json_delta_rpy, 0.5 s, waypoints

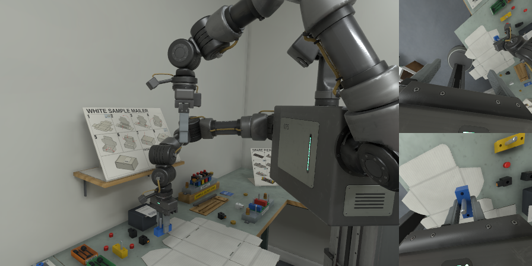R 525 -213 131, 1 0 -100, 70 -72 0, 25. L 458 9 522, 0 0 -100, 0 -100 0, 110. Camera 467 640 605, -8 -99 -12, -100 8 3

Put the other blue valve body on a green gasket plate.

{"right": {"position": {"x": -155.2, "y": -124.8, "z": 11.4}, "rotation": {"roll": -0.2, "pitch": 0.9, "yaw": -23.3}, "grip": 0.18}, "left": {"position": {"x": -0.3, "y": 0.0, "z": -0.1}, "rotation": {"roll": 0.0, "pitch": 0.0, "yaw": 0.1}}}
